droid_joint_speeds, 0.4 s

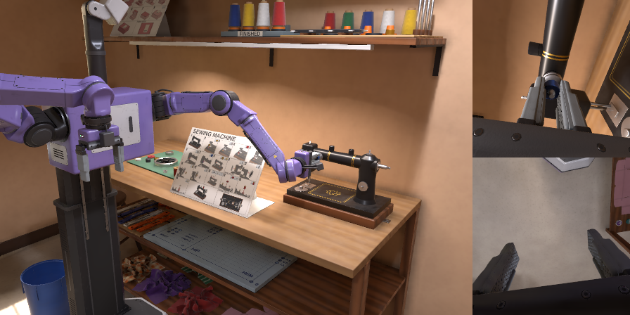R joints 151 59 49 129 -28 -102 90, 368 -211 1097, 0 0 -100, 0 100 0, 94. L joints 103 15 5 58 -72 -105 -103, 609 553 1006, 0 100 0, 0 0 -100, 19. Torso joints 769. Base. Camera 1287 -773 1445, -60 74 -29, 78 63 1

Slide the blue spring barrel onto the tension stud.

[0.00, 0.00, 0.00, 0.00, 0.00, 0.00, 0.00, 0.00, 0.00, 0.00, -0.01, 0.00, 0.00, 0.01, 0.00, 1.00, 0.000, 0.000, 0.000, 0.000]
